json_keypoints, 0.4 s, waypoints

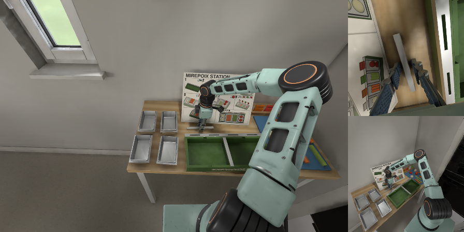R 545 -32 884, 0 1 -100, -100 -1 0, 31. Base. Camera -1 134 1577, 67 -1 -74, -1 -100 0
{"arm": {"points": [545.5, -32.4, 1003.9, 570.7, -31.4, 883.8, 519.6, -32.0, 883.9]}, "base": [0.0, 0.0, 0.000]}

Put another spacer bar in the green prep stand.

{"arm": {"points": [544.3, -32.4, 1001.9, 569.7, -31.4, 881.8, 518.6, -32.0, 881.9]}, "base": [-0.1, 0.0, 0.000]}
